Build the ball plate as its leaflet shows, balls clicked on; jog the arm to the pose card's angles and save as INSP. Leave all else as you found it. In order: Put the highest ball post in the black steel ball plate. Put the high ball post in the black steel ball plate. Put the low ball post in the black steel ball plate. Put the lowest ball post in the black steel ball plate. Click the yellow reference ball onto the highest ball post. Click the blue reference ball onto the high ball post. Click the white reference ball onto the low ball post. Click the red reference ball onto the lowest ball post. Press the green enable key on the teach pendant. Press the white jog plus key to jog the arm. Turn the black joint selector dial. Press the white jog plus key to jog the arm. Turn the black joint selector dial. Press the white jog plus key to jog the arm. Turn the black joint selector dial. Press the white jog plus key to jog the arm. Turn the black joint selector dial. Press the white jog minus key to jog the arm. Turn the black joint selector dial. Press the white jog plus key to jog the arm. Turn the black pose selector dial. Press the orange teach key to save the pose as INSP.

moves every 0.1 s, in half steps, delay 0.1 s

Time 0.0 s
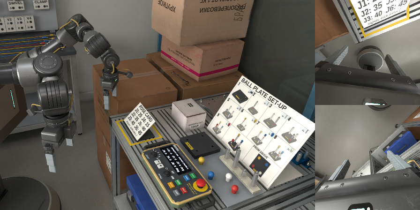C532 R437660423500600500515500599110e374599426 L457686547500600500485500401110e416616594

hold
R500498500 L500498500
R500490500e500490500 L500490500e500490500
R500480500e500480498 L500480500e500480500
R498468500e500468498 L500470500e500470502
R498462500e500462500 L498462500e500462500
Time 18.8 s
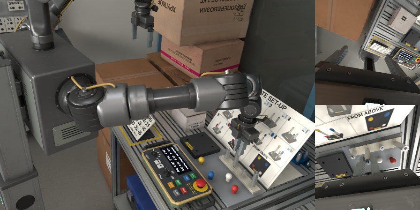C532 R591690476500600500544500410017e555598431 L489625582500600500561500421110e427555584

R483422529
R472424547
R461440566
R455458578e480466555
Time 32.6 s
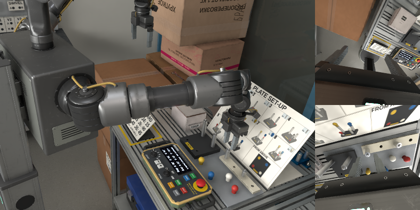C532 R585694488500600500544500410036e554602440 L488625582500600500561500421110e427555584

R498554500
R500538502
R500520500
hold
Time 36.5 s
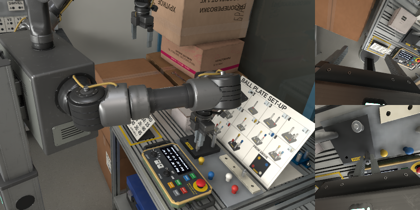C532 R555700496500600500544500410017e554605441 L488625582500600500561500421110e427555584

R500516500
R498518500
hold
R500504500
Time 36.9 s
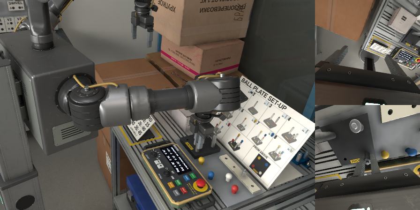C532 R555703496500600500544500410017e554607441 L488625582500600500561500421110e427555584

hold
hold
R500504500500498500519
hold
R500504500500500500500
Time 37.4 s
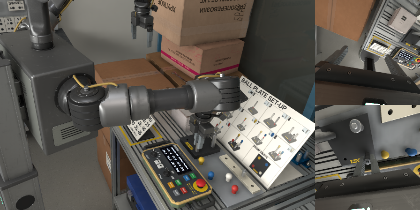C532 R555703496500600500544500410017e554607441 L488625582500600500561500421110e427555584

hold
hold
hold
hold
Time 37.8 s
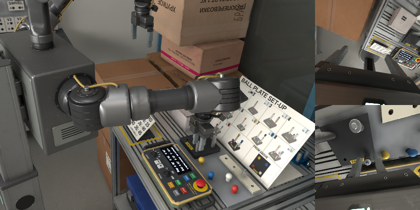C532 R555703496500600500544500410036e554607441 L489625582500600500561500421110e427555584

R500478500
R502458498
R510442490
R523442479
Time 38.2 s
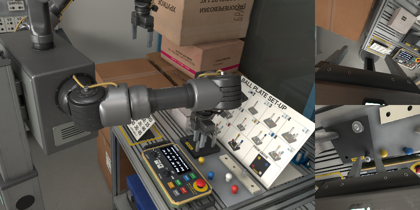C532 R555698496500600500544500410036e554605440 L489625582500600500561500421110e427555584

R548454462
R570472447
R583492437
R585504435e504494458
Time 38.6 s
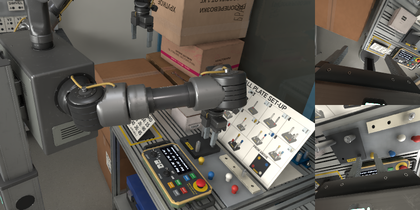C532 R564690489500600500544500410036e555599433 L488625582500600500561500421110e427555584

R583512437
R581518437
R581524439
R581528439
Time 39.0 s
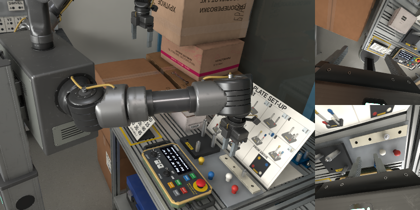C532 R583692474500600500544500410036e556599425 L488625582500600500561500421110e427555584

R570530447
R558528454
R533518473
hold
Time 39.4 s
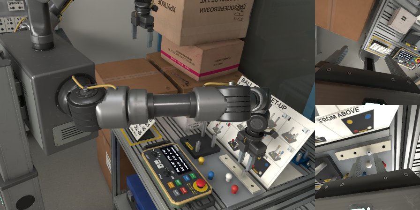C532 R597698464499600500544500410036e557604424 L489625582500600500561500421110e427555584

hold
hold
hold
R500526500
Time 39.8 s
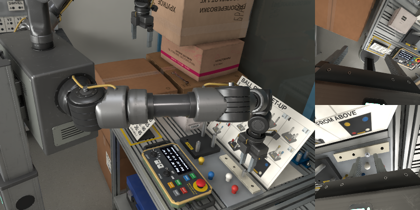C532 R597698464500600500544500410036e557605424 L488625582500600500561500421110e427555584

R500550502
R498556500
R500538502
R500520500
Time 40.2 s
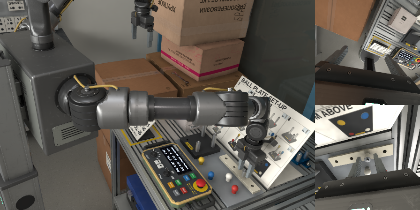C532 R597707464500600500544500410036e557610425 L489625582500600500561500421110e427555584

hold
hold
hold
R500500500500500500464
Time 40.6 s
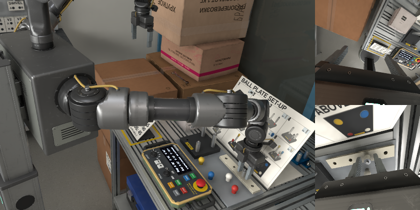C532 R597709464500600500544500410036e557612426 L488625582500600500561500421110e427555584

hold
hold
hold
hold
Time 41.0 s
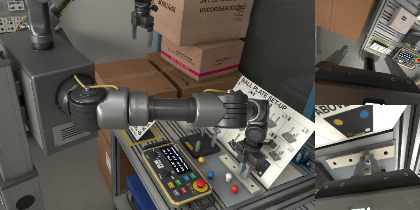C532 R597709464500600500544500410017e557612426 L489625582500600500561500421110e427555584

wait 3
R500478500
R496456504
R481450519
R462456536
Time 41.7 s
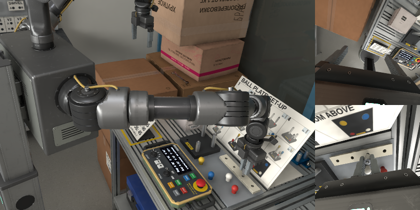C532 R596704464500600500544500410017e557609425 L489625582500600500561500421110e427555584

R446460552500500500500
R435460563e497470516
R429464569e495470530
R429466571
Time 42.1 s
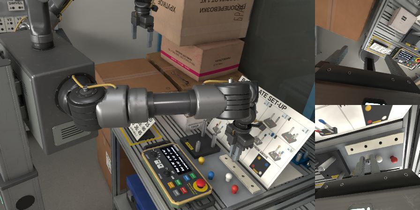C532 R585695475501600500544500410017e556603426 L489625582500600500561500421110e427554584

R427472569
R427472571
R427478571
R425482573
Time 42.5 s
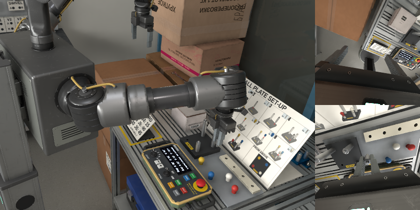C532 R570690490501600500544500410017e555599434 L489625582500600500561500421110e427555584

R425490573e483484563
R425498573e479480567
R427510569e477494571
R433526565e479514565
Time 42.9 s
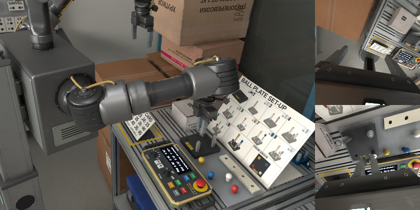C532 R557688503500600500544500410017e552596447 L489625582500600500561500421110e427555584

R450546548
R471556529
R487540513
hold
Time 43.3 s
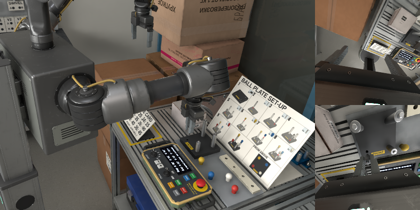C532 R546697514500600500544500410017e548601458 L488625582500600500561500421110e427555584

hold
hold
hold
R500510498
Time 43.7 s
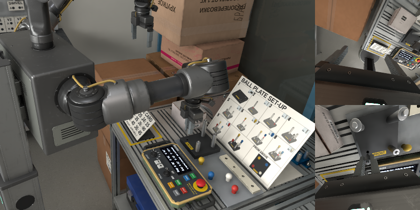C532 R546698514500600500544500410017e548603459 L488625582500600500561500421110e427555584

R500520498
R500524498
R500520500
R500516500
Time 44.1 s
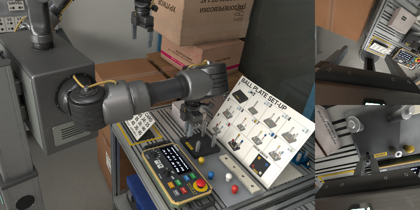C532 R546702514500600500544500410017e548605459 L489625582500600500561500421110e427555584

R500512500
R500508500
R500506500
R500508500
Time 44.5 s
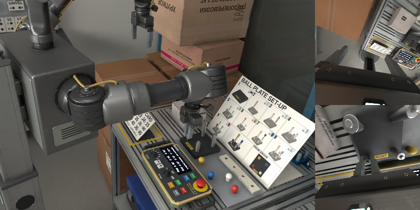C532 R546704514500600500544500410017e548607459 L489625582500600500561500421110e427555584

R500512500
R500516500
R500518500
R500512500
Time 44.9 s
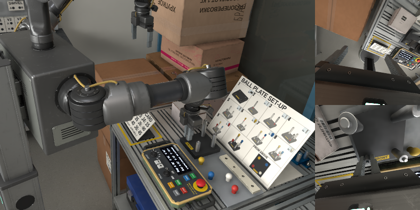C532 R546707514500600500544500410017e548609460 L488625582500600500561500421110e427555584

hold
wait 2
R498504500500500500519
hold
hold
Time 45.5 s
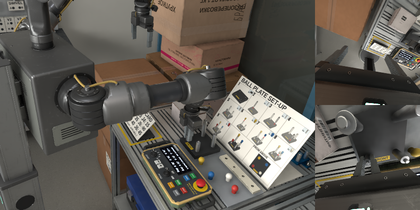C532 R546708514500600500544500410017e548610460 L488625582500600500561500421110e427555584

R500502500
hold
hold
hold
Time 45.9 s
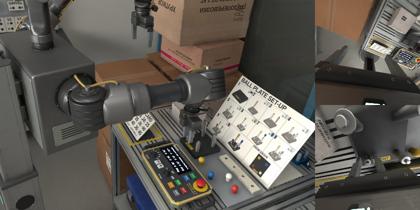C532 R546708514500600500544500410036e548610460 L489625582500600500561500421110e427555584

hold
R500478500
R500456500500498500500
R502442494500486500500
R505442484500472500500
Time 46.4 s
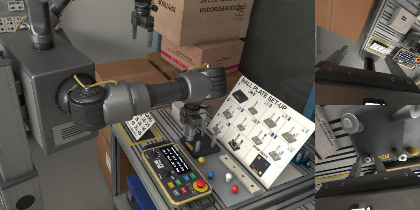C532 R546705514500600500544500410036e548607459 L489625582500600500561500421110e427555584

R511442466500464502500
R518446449500462502506e514446445
R525460431500464500500
R527476423500464500500
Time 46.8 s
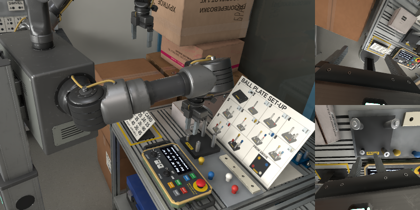C532 R548694509500600500561500421036e550597452 L488625582500600500561500421110e427555584

R527496419500464500500
R529512421500464500500
R527530427498464500500
R523546437498464500500
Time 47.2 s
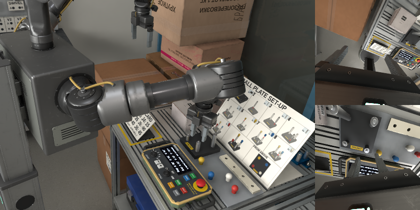C532 R554690492500600501581500441042e554594436 L488625582500600500561500421110e427555584

R516556455500464500500
R509554472500466500500
R504536488500478500500
hold
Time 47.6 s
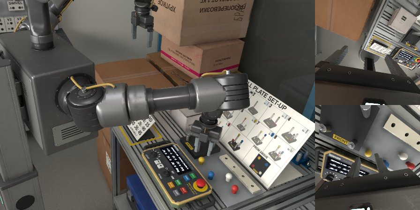C532 R557701482500600500593500464042e556599429 L489625582500600500561500421110e427555584

hold
hold
hold
R498522500
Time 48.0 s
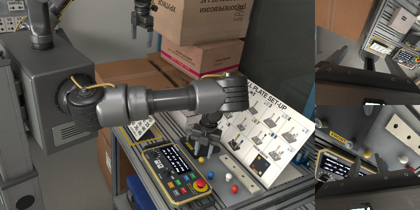C532 R558702481500600500595500468042e556600429 L488625582500600500561500421110e427555584

R498542502e499522518
R498546502e499524518
R500534502e500524512
R500520500
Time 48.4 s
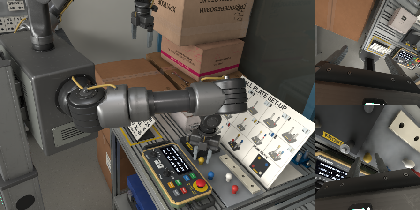C532 R558710482500600500595500467042e556604431 L489625582500600500561500421110e427555584

hold
hold
hold
R500498500500500500460
R500498500500500500460
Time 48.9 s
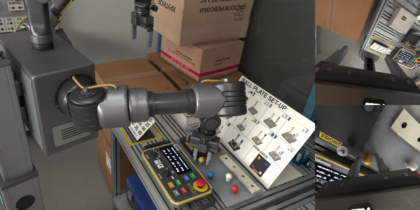C532 R558712482500600500595500467042e556606432 L488625582500600500561500421110e427555584

R500500500500500500460
R498500500500500500462
R498500500
hold
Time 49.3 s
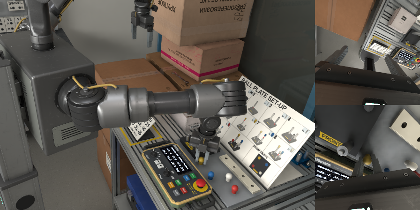C532 R558711482500600500595500467023e556606432 L488625582500600500561500421110e427555584

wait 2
R500478500
R500456500500502500500
R502438506500514500500
R501432512500528500500
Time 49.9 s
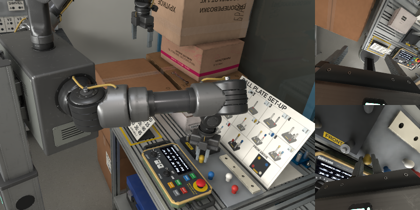C532 R558707482500600501594500467023e556603430 L489625582500600500561500421110e427555584

R503424530500536500500
R506420544498536500500
R509424562498536500500
R511434577500536500500e481462563
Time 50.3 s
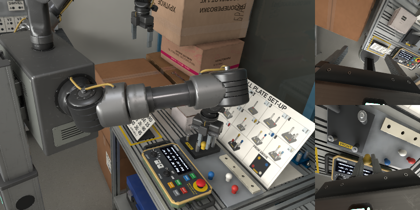C532 R558692487500600501585500447023e555595432 L489625582500600500561500421110e427555584

R512446585500536500500
R514454587500536500500
R514462591500536500500
R514470591500536500500
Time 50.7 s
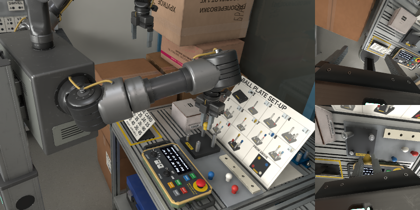C532 R561680504500600500568500427023e550589447 L488625582500600500561500421110e427555584

R510480585500536498500
R509488572500534498500
R506496544502522498500
hold
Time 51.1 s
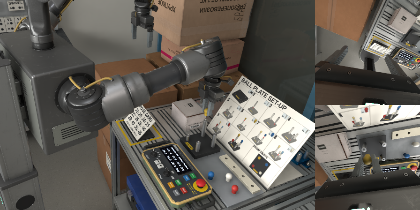C532 R563675521500600500547500412023e543590465 L488625582500600500561500421110e427555584

R502500500
hold
hold
R500518500
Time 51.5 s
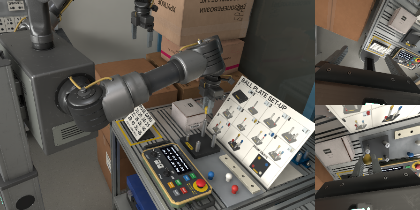C532 R564675523500600501544501410023e542591466 L489625582500600500561500421110e427555584

R500534500
R500536498
R502524500500500500500
R500516498
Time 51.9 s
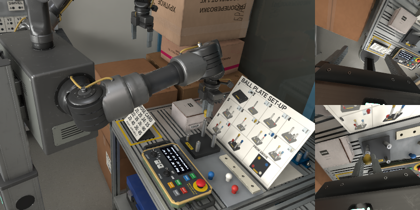C532 R564680523500600501544500410023e542594467 L488625582500600500561500421110e427555584

R498510500
R498506500
R500508500
R500508500
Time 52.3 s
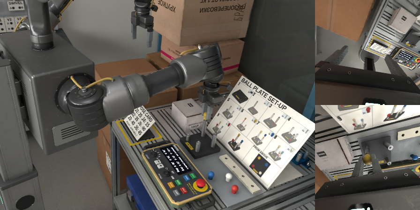C532 R564683523500600501544500410023e543596467 L488625582500600500561500421110e427555584

R500510500
R500512500
R500512500
hold
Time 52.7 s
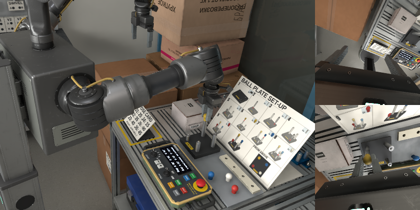C532 R564685523500600501544500410023e543597467 L488625582500600500561500421110e427555584

R500508500
hold
hold
R500498500
R500490500
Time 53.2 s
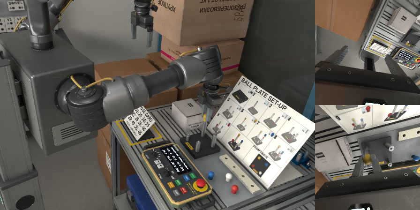C532 R564685523500600501544500410023e543597467 L488625582500600500561500421110e427555584

R500488500
hold
R498494500500500500500
hold
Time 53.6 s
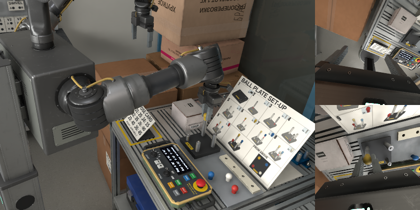C532 R564684523500600500544500410023e543597467 L489625582500600500561500421110e427555584

R500498500
hold
R500502500
R500508500
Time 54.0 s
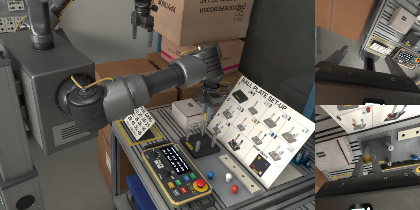C532 R564684523500600500544500410023e543596467 L489625582500600500561500421110e427555584

R500510500
R500506500
R498502500500500500519
hold
